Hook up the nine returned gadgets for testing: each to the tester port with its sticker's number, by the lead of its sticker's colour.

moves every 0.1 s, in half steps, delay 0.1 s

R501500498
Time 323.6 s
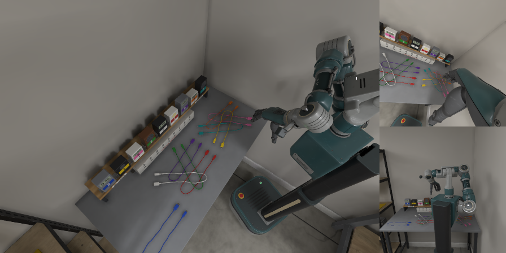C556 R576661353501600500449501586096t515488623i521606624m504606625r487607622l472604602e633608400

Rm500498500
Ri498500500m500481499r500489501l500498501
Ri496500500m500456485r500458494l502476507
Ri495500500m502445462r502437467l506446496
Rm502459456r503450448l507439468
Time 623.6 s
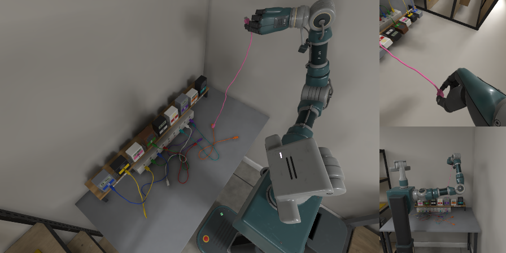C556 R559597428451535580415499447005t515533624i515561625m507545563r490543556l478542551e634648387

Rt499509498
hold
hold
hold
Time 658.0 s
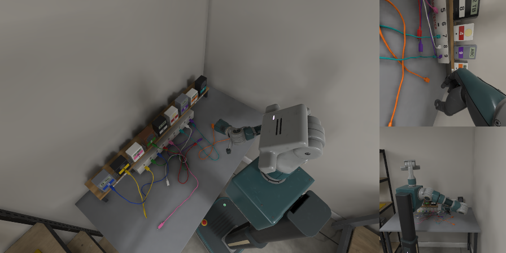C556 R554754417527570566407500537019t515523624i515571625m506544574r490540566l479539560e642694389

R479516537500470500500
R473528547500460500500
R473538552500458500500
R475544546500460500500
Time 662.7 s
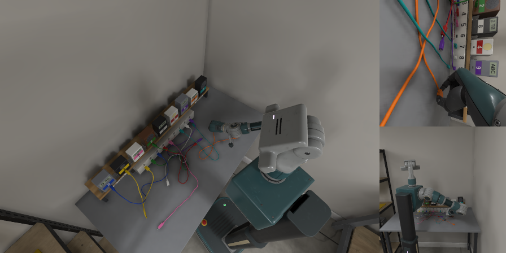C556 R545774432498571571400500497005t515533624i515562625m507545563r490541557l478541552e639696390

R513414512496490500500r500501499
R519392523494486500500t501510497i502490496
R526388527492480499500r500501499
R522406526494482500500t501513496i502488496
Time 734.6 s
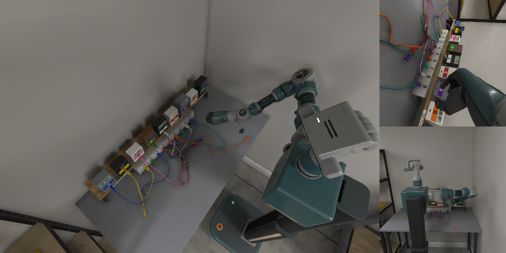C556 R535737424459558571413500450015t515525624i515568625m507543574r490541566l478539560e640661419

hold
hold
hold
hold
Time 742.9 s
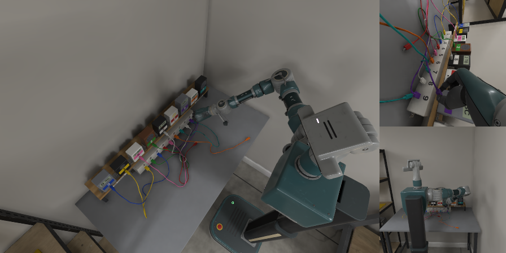C556 R509747433451571551428500431000t515536625i516557627m507545563r489543556l478542551e615664423

R468488509500470500500
R484492502500484500500t502522491i505475489
Rt502524490i505473488
hold
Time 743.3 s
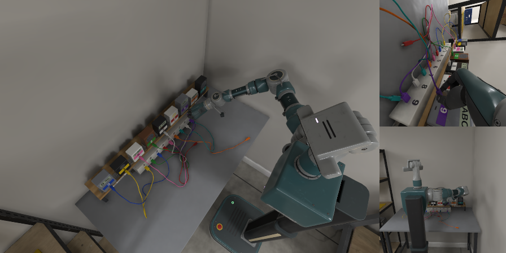C556 R504746435444571543439500421000t515536624i516558627m507545563r489543556l478542551e611665423

Ri505472488
hold
hold
hold
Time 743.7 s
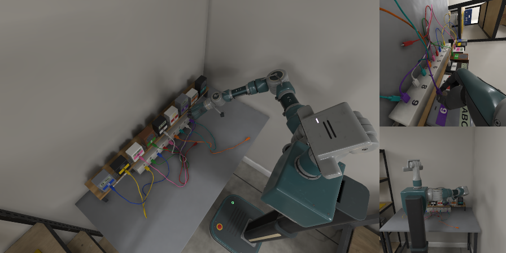C556 R504746435444571543439500421000t515536624i516558627m507545563r489543556l478542551e611665423

hold
hold
hold
hold
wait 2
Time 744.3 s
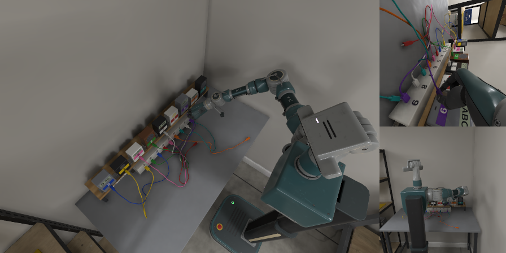C556 R504746435444571543438500421000t515536624i516558627m507545563r489543556l478542551e611665423

hold
R501502507496498499500t502523491
R501508520488496497500t501522492i504473488
R499512530483492495500
R497512533481492494500
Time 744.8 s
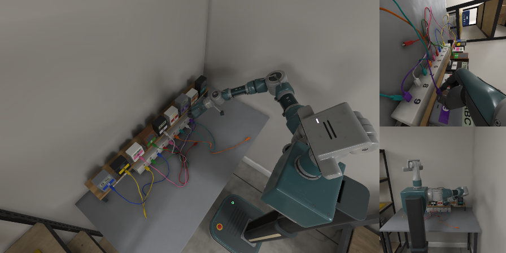C556 R504748438444575536441495420000t515536625i517558627m507545563r489543556l478542551e609668422

R495510528484494496500t502521492i504475489
R491506522490496498500
R490500513
R493498506
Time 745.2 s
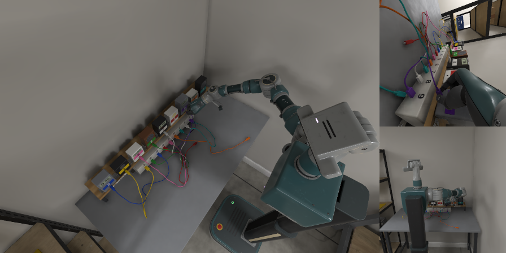C556 R502750443445579528444489418000t516536625i516557627m507545563r489543556l478542551e603671421

R497498501t500521492
hold
hold
hold
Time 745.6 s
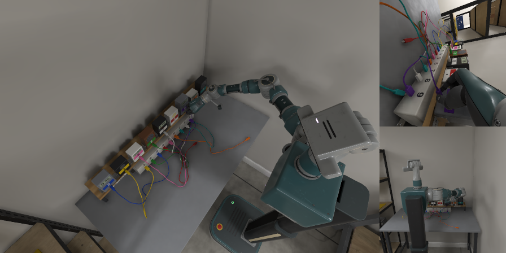C556 R502750444445578528443489418000t516536625i516557627m507545563r489543556l478542551e603671421

hold
R499496497500494500500
R495494496501488498500
R494496498
R496498500
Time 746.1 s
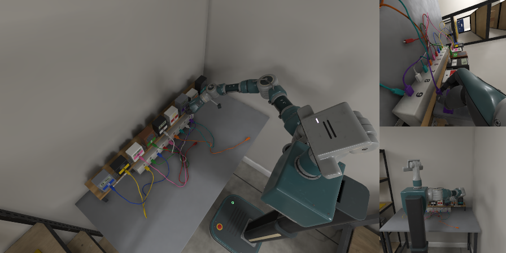C556 R501749444444579525448490415000t516536625i516557627m507545563r489543556l478542551e600671421

R499498502
R503498503
R502500505
R502500505
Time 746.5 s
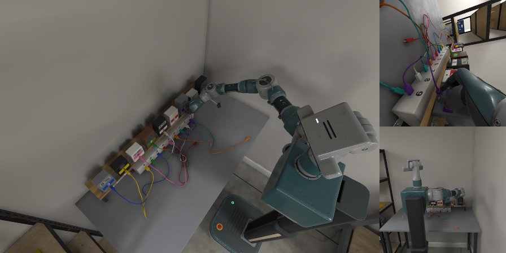C556 R501749445444579525448490415000t516536625i516558627m507545563r489543556l478542551e600672421

R499498502500500500500t499520492
R498500499
R495500496
R495500496
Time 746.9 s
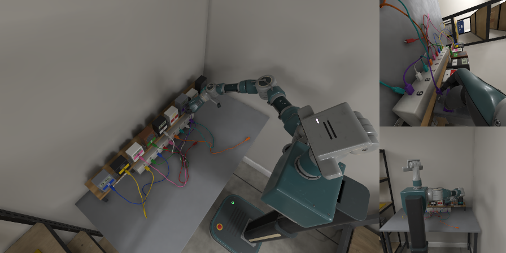C556 R501750445444579525448490415000t516536625i516558627m507545563r489543556l478542551e599672420

hold
R499500502
R500500504
R500498504503498499500
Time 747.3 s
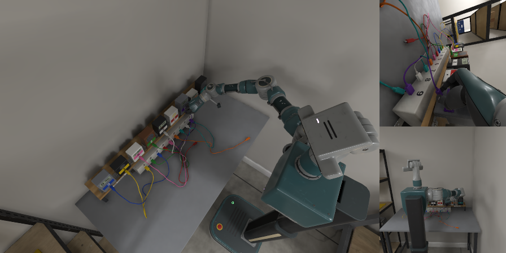C556 R501750445444579525448490415000t516536625i516558627m507545563r489543556l478542551e599672420

R499496504
R495496502
hold
Rt498520493
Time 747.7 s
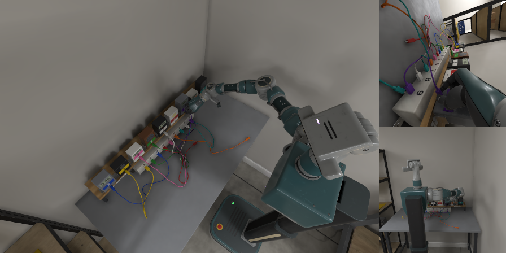C556 R501750445444579525449491415000t516536624i516558627m507545563r489543556l478542551e598672420

hold
hold
R496496505502500501500t499529487i507467483
R494496509503498499500t500533484i508463479
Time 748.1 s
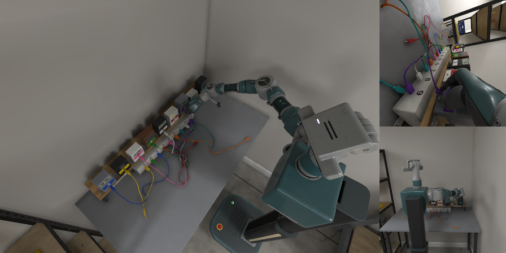C556 R501750445444579525449491414000t516536625i516557627m507545563r489543556l478542551e598672420

R492494510500496500500t500534484i508462479
R494494510497496503500t500533484
R492496510501498503500
R490500509513498494500
